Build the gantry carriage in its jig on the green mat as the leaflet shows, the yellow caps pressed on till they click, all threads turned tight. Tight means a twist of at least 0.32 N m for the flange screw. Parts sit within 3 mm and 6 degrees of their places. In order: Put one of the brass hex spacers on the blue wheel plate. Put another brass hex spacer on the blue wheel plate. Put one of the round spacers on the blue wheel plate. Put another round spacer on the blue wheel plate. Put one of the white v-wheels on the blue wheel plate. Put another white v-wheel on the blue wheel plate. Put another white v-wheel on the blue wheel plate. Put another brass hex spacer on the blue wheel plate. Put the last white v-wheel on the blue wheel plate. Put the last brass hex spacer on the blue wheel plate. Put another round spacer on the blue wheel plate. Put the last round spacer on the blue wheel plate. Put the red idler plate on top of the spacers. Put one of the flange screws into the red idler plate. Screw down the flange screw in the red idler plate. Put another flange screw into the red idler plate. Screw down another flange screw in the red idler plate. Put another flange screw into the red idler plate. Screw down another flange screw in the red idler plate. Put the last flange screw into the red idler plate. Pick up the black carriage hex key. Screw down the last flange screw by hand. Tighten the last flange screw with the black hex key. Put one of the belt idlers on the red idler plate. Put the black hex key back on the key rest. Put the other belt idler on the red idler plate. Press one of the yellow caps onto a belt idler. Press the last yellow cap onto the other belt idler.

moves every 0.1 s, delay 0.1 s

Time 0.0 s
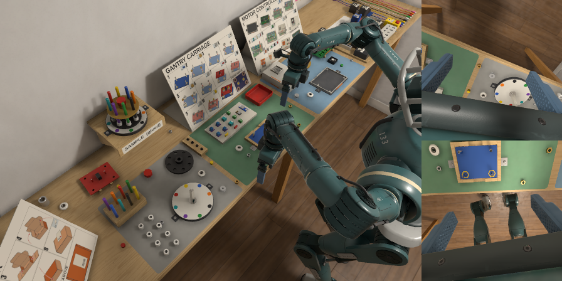C551 R573713476500600500554500584110e639670512 L548719398501600500447500415110e573654328

hold
R500497500 L500497500
R500490500e500491500 L500490500e500491500
R500482500e500482500 L500482500e500482500
R500478500e500478500 L500479500e500478500
R500480500e500479500 L500480500e500479500
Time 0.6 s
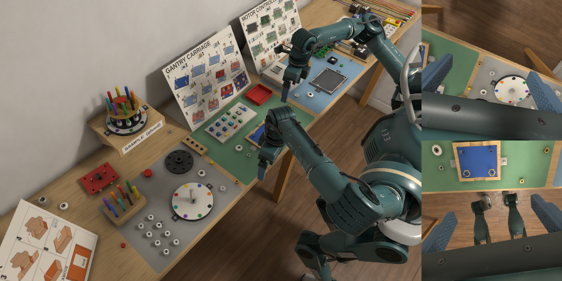C551 R573706476500600500554500584110e639663512 L548712398501600500447500415110e573648328

R500486500e500483501 L500485500e499483500
R500494500
hold
L500500500
hold
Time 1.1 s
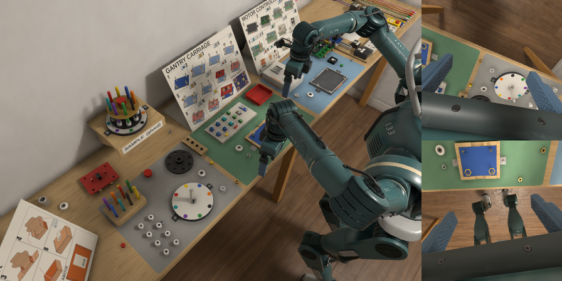C551 R573703476500600500554500584110e639659512 L548708398501600500447500415110e573643328

hold
hold
L499500499
L498499497500499500500
L497498494501497501500
L496497491501496501500
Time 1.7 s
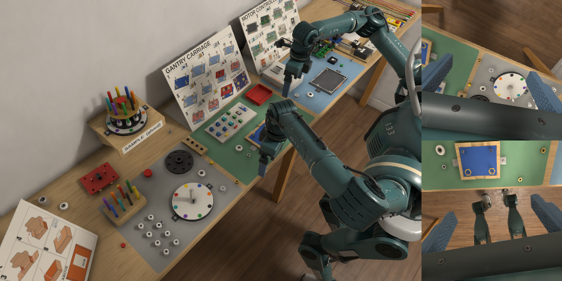C551 R573703476500600500554500584110e639659512 L547707397500600500449500414110e573644326

L495496488501495501500e507500490
L493495485501493501500e509500488
L493494483502492501500e509503485
L492495480503491501500e510506482
L493496478503490500500e511508481
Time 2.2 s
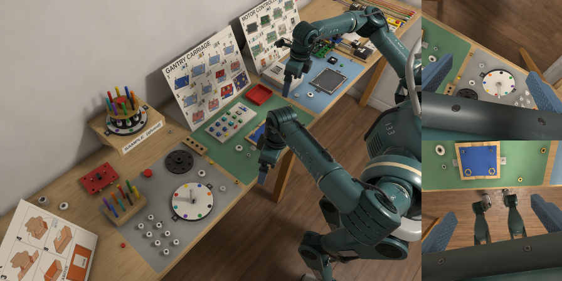C551 R573703476500600500554500584110e639659512 L543704388498600504461503408110e578645318

L494496476503490500500e511510480
L494497476503489500500e511512479
L495499476504489499500e511514479
L496501476505489498500e511517478
L498503478506489498500e510520479
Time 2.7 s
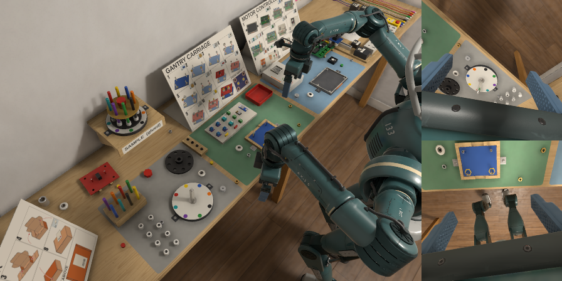C551 R573703476500600500554500584110e639659512 L540703376498599511479510403110e583651309

L499506480506490497500e508523480
L500508483506491496500
L501510487506492496500
L502511491506493495500e502529487
L503512496506495494500e498531490
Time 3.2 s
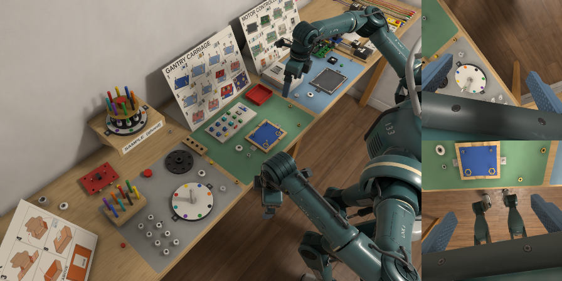C551 R573703476500600500554500584110e639659512 L540708366502597524499524403110e587668297

L503513501506496494500e494532494
L504514506506497494500e493529497
L505513511505499495500e489529501
L505511515504501495500e484529505
L505510519503503495500e483525508
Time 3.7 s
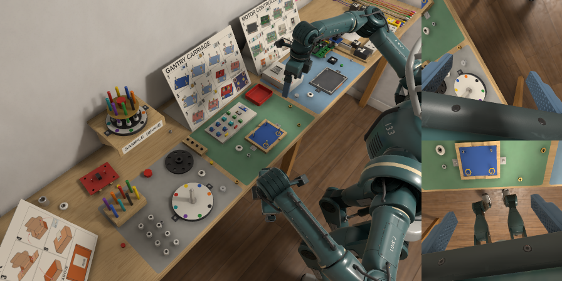C551 R573702476500600500554500584110e639659512 L542714369511593534506534406110e584682295

L505508521502504496500e481521511
Re500501500 L506506523501505497500e480518514
L506503524500505498500e478514516
Re500500500 L506500525498506499500e478508519
L507500524497506500500e478503520
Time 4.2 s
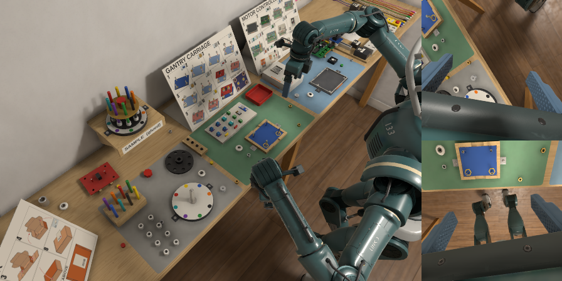C551 R573702476500600500554500584110e638659512 L545718381520592535500536407110e573693302

Re500500500 L507498523496506501500e480499520
L506497521496507502500e480496521
L505495519495506504500e482493520
Re500499500 L505494517494505504500e485489520
L505494515494505505500e487487519
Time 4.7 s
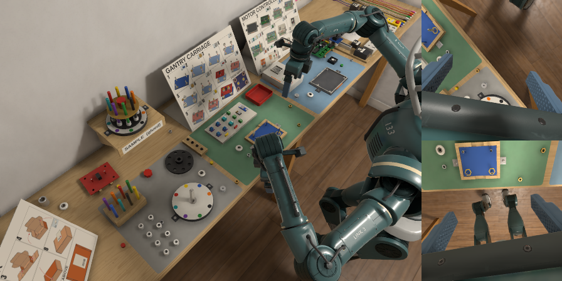C551 R573702476500600500554500584110e638659512 L549716393519595524488527404110e562692313

L503494513494504506500e489486518
L503493511494503506500e491483517
L502493509493503505500e492484515
L501494507494503505500e494484514
L500494505495502506500e496486512
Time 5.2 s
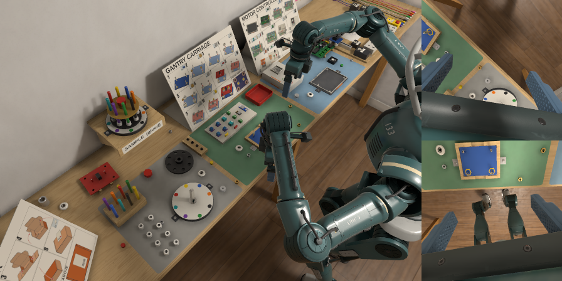C551 R573702476500600500554500584110e639659512 L550712400510599509478511403110e555682325

L501494504495501506500e497487510
L501495503495501505500e498487509
L500495502496500504500e499489507
L499496501497500503500e499493505
L499497501498500502500e500493503
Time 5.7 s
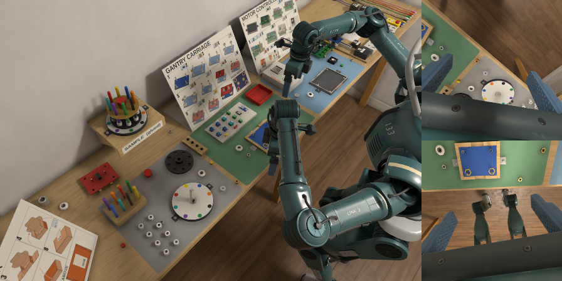C551 R573703476500600500554500584110e639659512 L550710401502600501477502403110e555676329

hold
hold
hold
R505511503500503500460 L494510504500500501460
R510525507500506500460 L488522509500500501460
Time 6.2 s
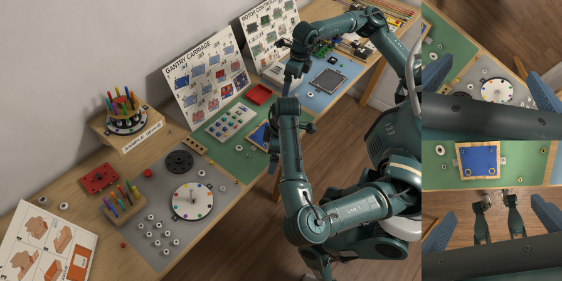C551 R574704476500600500555500583105e639660513 L549711402500600500477500403104e554675330

R515539511500509500460 L482533513500500500460
R520548514500511500460 L477541516500500500460
R522553515499513500460 L475545518500500500460
R523554515499513500460e520520519 L474546518500500500460e492513517
R523555515500513499460 L474547518500500501460
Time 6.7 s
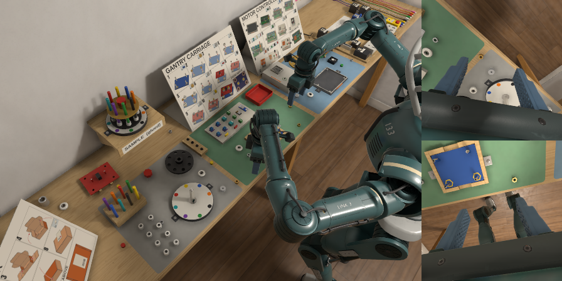C551 R585731483500600500572501570060e649671524 L537733411500600500477500403059e550683337

R523555515500513499464 L475548517500500501465
R522555515500513500500 L480550514
R521554514500513500500 L484551511
R515547510500510500500 L490546507e498517511
R507538505500507500500e501514502 L495538504e499513507
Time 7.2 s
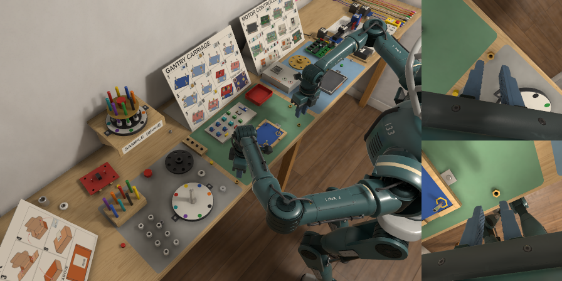C551 R596760491500600500586500551024e657684531 L527760417500600499477499403024e547693347

R502521502 L498522502e500506502
R501506500 L500507500e500501500
R501500500 Le500500499
hold
R499501500
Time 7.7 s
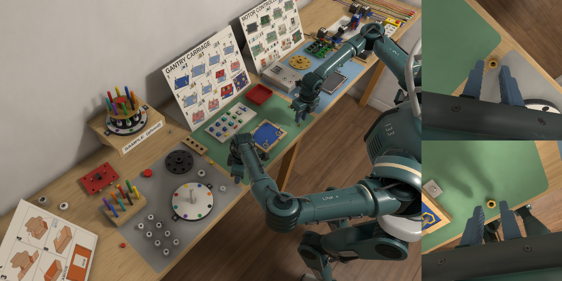C551 R597766491500600500587500549024e657686531 L526766418499600500477499403024e547695348

R500511499501502500500
R501520498501503500500
R500520498
R500516499
R500508500
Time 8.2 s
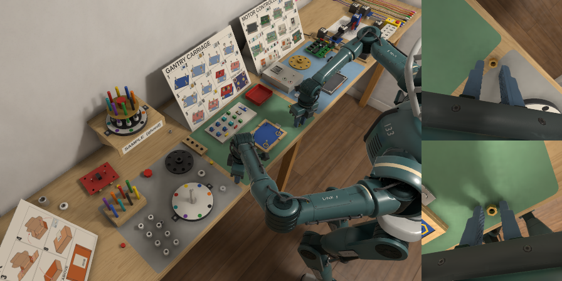C551 R597774491500600500589500547024e655690530 L526766418499600500477499403024e547695348

R500504501
hold
hold
R500504501500500500476
hold
hold
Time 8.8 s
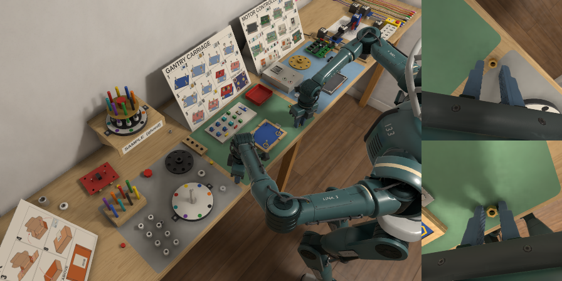C551 R597774491500600500589500547016e655690530 L526766418499600500477499403024e547695348

hold
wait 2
R500498500
R500487500
R498473499500498500500
R494465497500494500500e500480499
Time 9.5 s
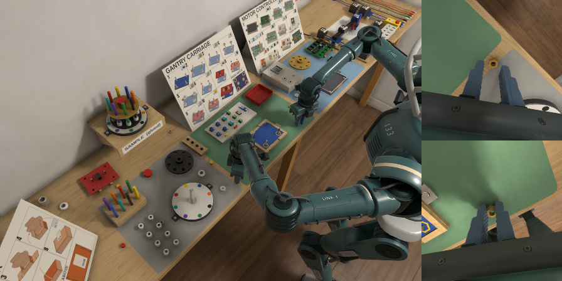C551 R597768491500600500588500548013e656688530 L526766418499600500477499403024e547695348

R482470492500490500500
R466481485500487500500
R456490482500486500500
R455494481500487500500
R462497483500488500500
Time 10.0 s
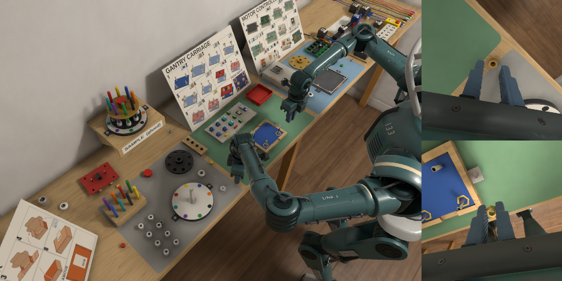C551 R581758484500600500576500565013e645683525 L526766418499600499477499403024e547694348

R472498487500491500500
R483499493500495501500
R493499498
hold
R500500500
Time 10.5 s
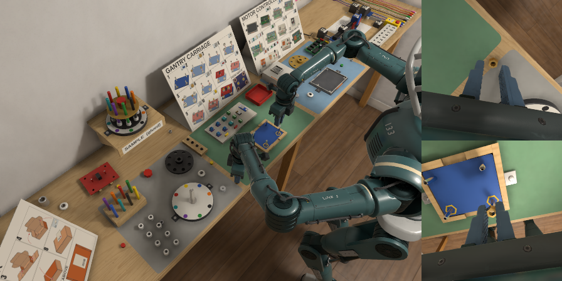C551 R570757479500600500568500573013e634685517 L526766418499600500477499403024e547694348

hold
R502504498
R506509495500499500500 L500500500501500500500
R506511495
R503509497
R501507499
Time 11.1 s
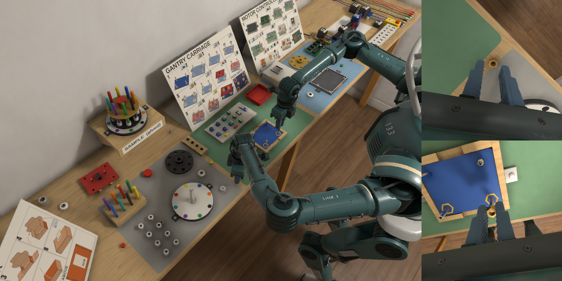C551 R572760477499600500568500573013e634686517 L526766418499600500477500403024e547694347

R500506500
R500505501
R500505500
R500504500 L499506500500501499500
L497516498500503499500
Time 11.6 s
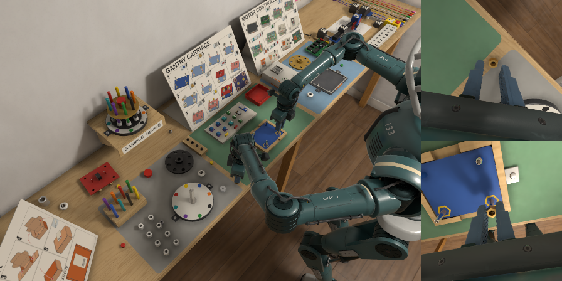C551 R572763477500600500568500573013e633688517 L526766418499600500477500403024e547694347

L496520498500503500500
L498517499
L499511500
L500506500
hold
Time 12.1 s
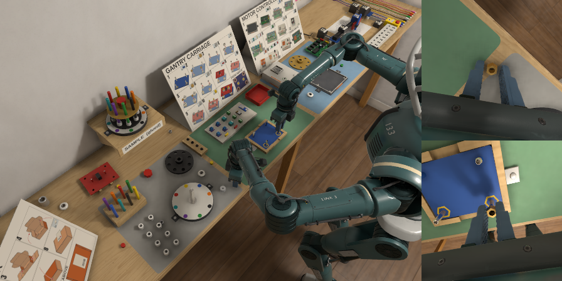C551 R572764477499600500568500574013e633688517 L525773417500600501474501403024e547698348

hold
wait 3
R498500501
hold
R499501500
hold
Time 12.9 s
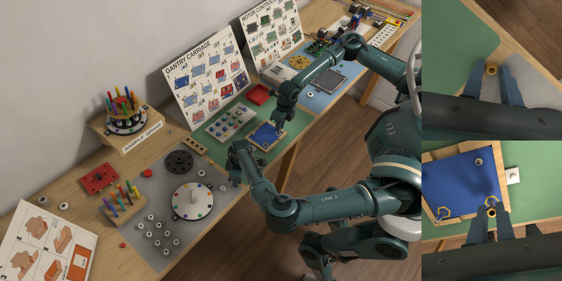C551 R572764477500600500568500573013e633688517 L525773417500600501474501403024e547698348

hold
R499507500
R499513500 L500506500500500500476
R499515501
R499513501500500500510
R500508500500500500506
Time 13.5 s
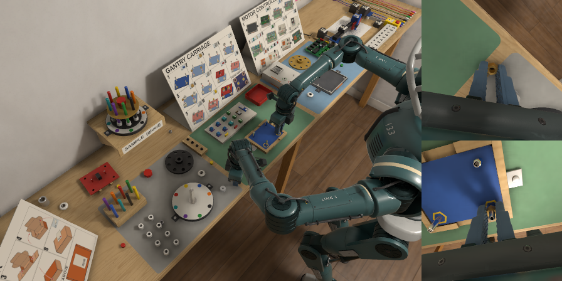C551 R572770477500600500568500574018e633691516 L525773417500600501474501403013e547698348

R500503500
R499501500
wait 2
L500504500
L500493500
R499499500 L500479500
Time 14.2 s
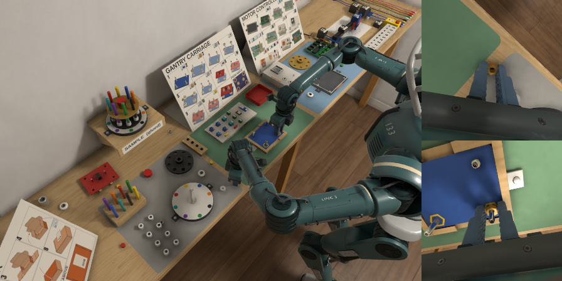C551 R572770477500600500568500574019e633692516 L525773417500600501474501403013e547698348

R499486500e501489501 L502464503500503500500e500493496
R501472502500503500504e503481502 L506458508499506500500e498483502
R509469512500517500500 L515463521499510500500
R517474523500532500500 L523472535500512500500
R523480532500543500500 L529485543500513500500e497493536
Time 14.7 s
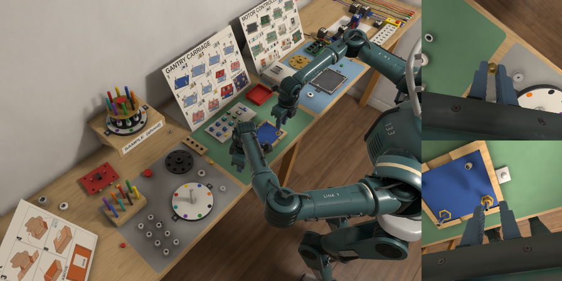C551 R576758483500600500584500554023e638684520 L531753426500600501461501408013e546690353

R526484536500548500500 L531495546500512500500e499494541
R527486538500550500500 L532500547500512500500
R527487538499550499500e539489517 L532500547500512500500
R526487536500548499500 L531500547500512500500
R524488532500544500500 L529502545501511500500
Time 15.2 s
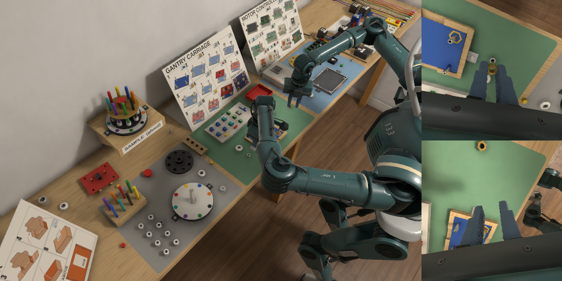C551 R590750503500600500593500464023e659678530 L548751452500600500440500420013e547689378

R519492524500534500500 L523510533501509500500
R512494516500523499500 L515516521500507500500
R505497507500511499500 L506512509500504500500
R501499502 L501504502
hold
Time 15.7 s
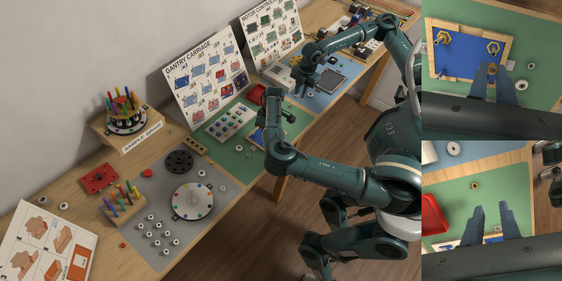C551 R596747511500600500573500432023e667678533 L555756463500600500432500427013e551692389

hold
hold
L503506496
L507512493
L505511495
L502507499
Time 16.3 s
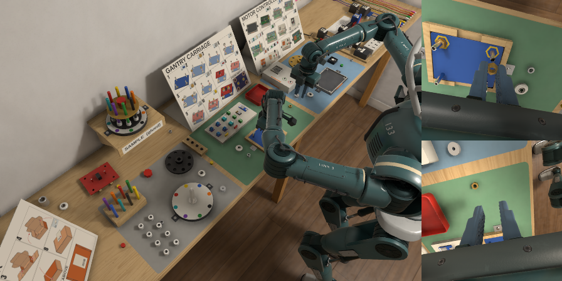C551 R596747511500600500573500432023e667678533 L557760461500600500432500427013e550694387

L500506500
L500506500
L500505500
L500504500
hold
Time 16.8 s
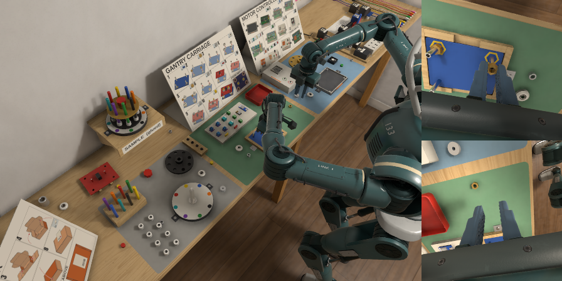C551 R596747511500600500573500432023e667678533 L557762461500600500432500427013e550695388

hold
hold
R507497506501497499500 L500506500
R515493513503493498500 L500513500
R524488521504488498500 L501515500
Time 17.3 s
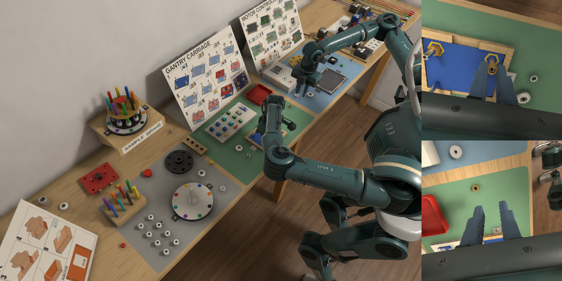C551 R598746513501600501576500435023e668677533 L557765461500600500432500427013e550696388

R531484528505483497500 L501513500500500500510
R537482532507481496500 L500508500500500500506
R540480535508479496500e540497500
R540479536508478496500e543499498 Le500497500
R540480536508479497500
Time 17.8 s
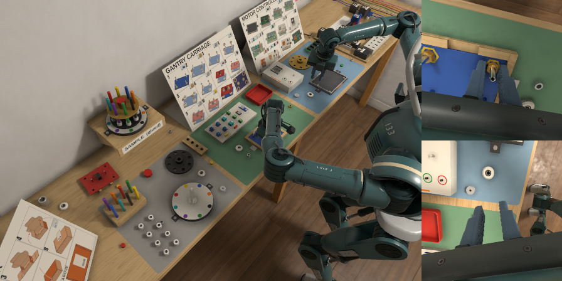C551 R619735532504599516595501469023e691676534 L557769461500600500432500427019e551699388

R540480537508479497500
R539480536509479498500 L500498500
R538479536509479499500 L500490500
R538479536509478500500 L500480500
R538479535509478500500 L500477500
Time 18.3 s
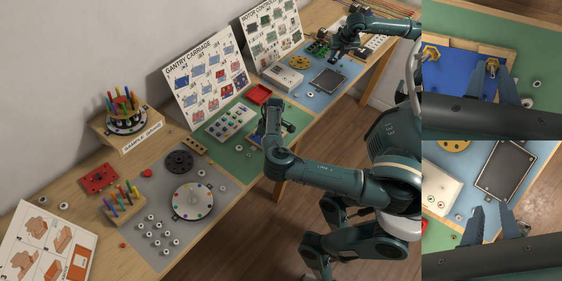C551 R641723552496595532600501509023e717687529 L557765461500600500432500427019e550696388

R537480534509479501500 L500480500
R532483531508482501500 L500489501
R526486525506485501500 L500497500
R518489517504489501500
R511493510503493501500e507510494 L500500500
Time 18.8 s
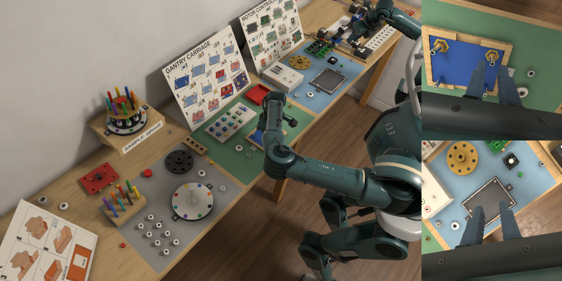C551 R657714567482590540592501540023e730697521 L557759461500600500432500427019e550694387

R505497505e502507498
hold
hold
hold
hold
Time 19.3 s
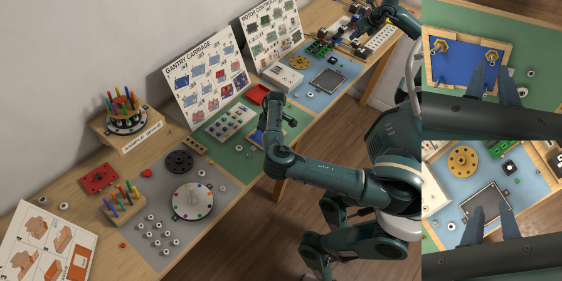C551 R658713568481589541591500542023e731699520 L557759461500600500432500427019e550694387

R500500500500499500500
R502505504498502499500 L498493496500501500504
R507513511495507498500e499499501 L494479488500503500500e495486486
R511523520491512497500 L486476475500505500500e492485473
R516532528488518496500 L478485459500508500500e490490459
R519538532485521496500 L473494449500509500500
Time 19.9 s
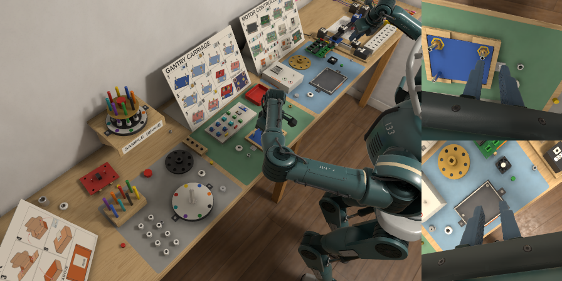C551 R662721575489593534595501530023e728697522 L553752453500600500427500431023e547689376

R519539533484522498500 L472497447500509500500
R518538533484522499500 L473498447499509500500
R517537532485521500500 L473498447499509500500
R513531526488518501500 L472498447499509499500e506499452
R509521519492513501500 L472498447499509499500e509498455
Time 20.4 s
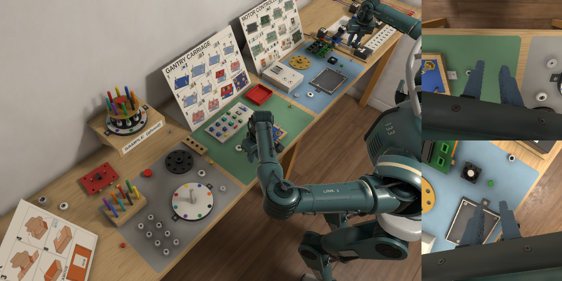C551 R672742593501600506599500489023e715688529 L538750423500600501416500445023e547689346

R505511512496507501500 L472498446499509500500e512497457
R502504505 L473499446499509500500
L473498447500508500500
R500500499500500500500 L472498447500508500500
L472498447499509500500
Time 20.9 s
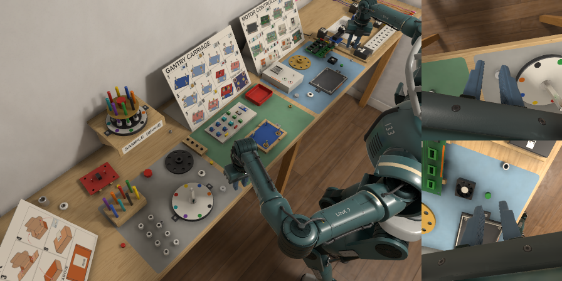C551 R674747597500600501598500480023e711687531 L523749393500600501408501460023e555690323

L472498447499509500500
L473498447499509500500
L473498446499509500500
L472498446499509500500e512499486
L472498447499510500500e509497490
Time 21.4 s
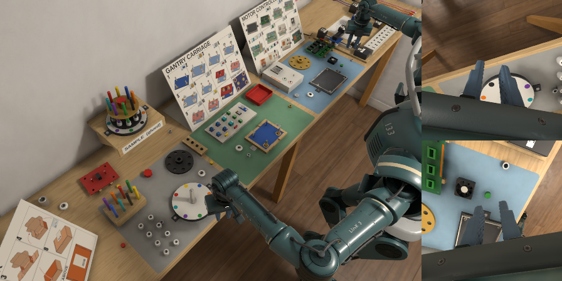C551 R674747597500600500598500480023e711687531 L508748363501600501403501476023e563690312

L473498448500509500500
L474498449500509500500
L477499456499508500500
L483499468499506501500
R500500501 L488499478499504501500
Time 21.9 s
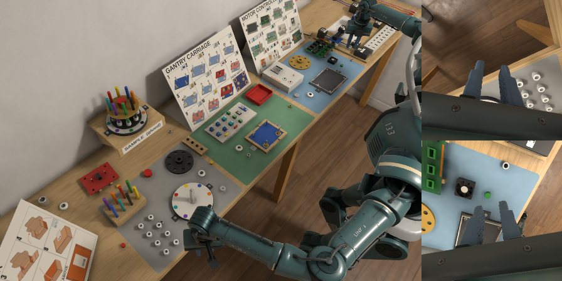C551 R674747597500600500598500480023e711687531 L494747336501600501400501492023e564690311

L491499484499503500500
L494499490
L498500496
hold
L500500500
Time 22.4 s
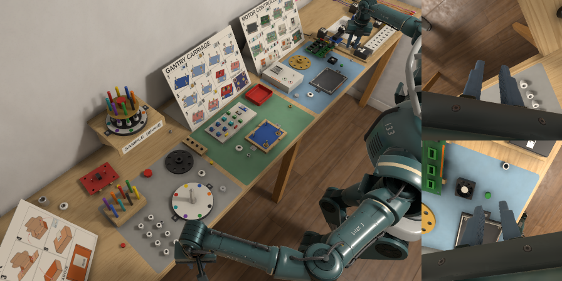C551 R674747597500600500598500480023e711687531 L491747330500600500400500496023e563691312

hold
hold
hold
R501500499
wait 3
B504501496
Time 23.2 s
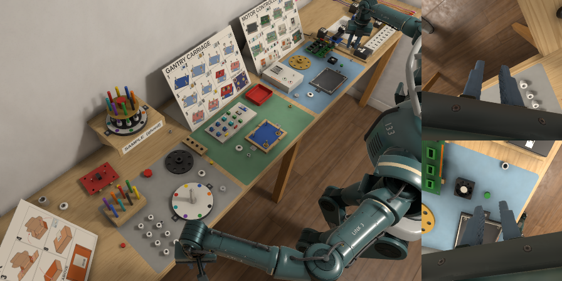C551 R675747597500600500598500480023e711687531 L491747330500600500400500495023e563691312

B516502485
B532503471
B545504459
B549505455
B544505459
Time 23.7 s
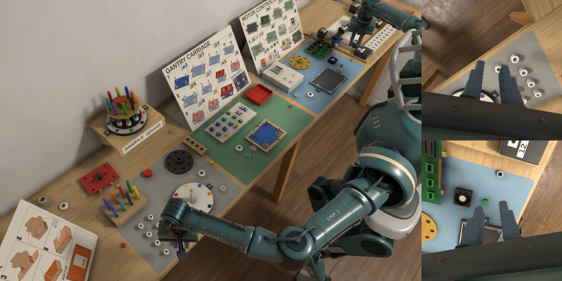C551 R679747601500600501596500472023e710687532 L474747350500600500400500504023e545691326

B533504469
B518502483
hold
hold
hold
